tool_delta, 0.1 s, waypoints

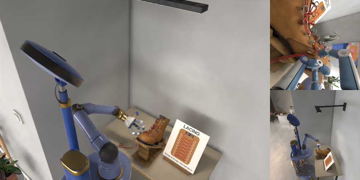R 82 1149 1124, 81 32 -50, -17 -68 -71, 25, tips 0 27 100, 15 9 133, -15 9 132. Base. Camera 2174, 1 57 82, 100 -2 0

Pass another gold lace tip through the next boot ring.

R502496501500492500501t500500499i500500500m499500500 B500500500
